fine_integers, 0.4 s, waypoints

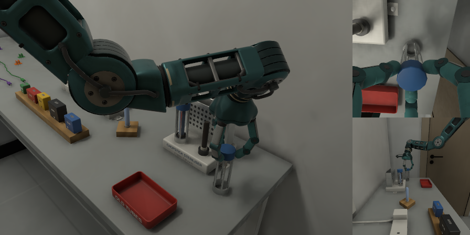R 516 168 962, 0 0 -100, 29 -96 0, 35, tips 0 -25 152, 23 13 152, -22 12 151. Base. Camera 355 -341 1352, 7 86 -51, 100 -6 4
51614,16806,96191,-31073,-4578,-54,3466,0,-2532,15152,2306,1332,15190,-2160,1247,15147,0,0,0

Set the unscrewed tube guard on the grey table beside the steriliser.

51587,16810,96026,-31066,-4585,-13,4373,0,-3164,15157,2835,1606,15212,-2794,1624,15171,18,0,3
